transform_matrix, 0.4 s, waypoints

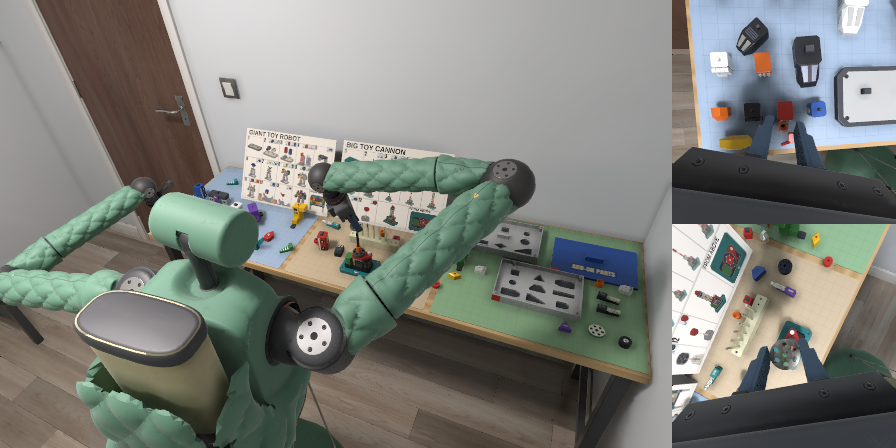R 564 -143 195, 22 -34 -91, -84 -54 0, 40. L 569 613 55, 33 -12 -94, -34 -94 0, 29. Camera -435 -554 1058, 71 34 -62, 36 -93 -10
right matrix: 0.493 -0.841 0.222 0.564 -0.768 -0.540 -0.343 -0.143 0.408 -0.001 -0.913 0.195; gripper: 0.040
left matrix: 0.883 -0.337 0.326 0.569 -0.316 -0.941 -0.118 0.613 0.346 0.002 -0.938 0.055; gripper: 0.029

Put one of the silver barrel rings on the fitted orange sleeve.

right matrix: 0.493 -0.843 0.214 0.563 -0.771 -0.537 -0.342 -0.144 0.403 0.004 -0.915 0.190; gripper: 0.034
left matrix: 0.883 -0.337 0.326 0.568 -0.315 -0.942 -0.118 0.612 0.347 0.002 -0.938 0.055
